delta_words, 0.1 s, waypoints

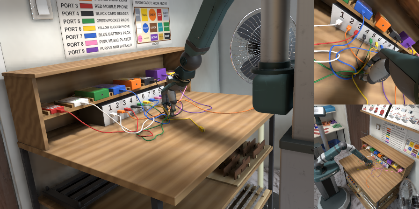R 22 308 1054, -7 100 -5, -52 1 85, 10, tips 15 29 125, 15 64 125, 6 44 74. Base. Camera 1117, -2 25 97, 100 8 0

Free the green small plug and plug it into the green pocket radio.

R left 2 down 4 tipaway 0 open 1t500500500i500501501m500500500 B500500500
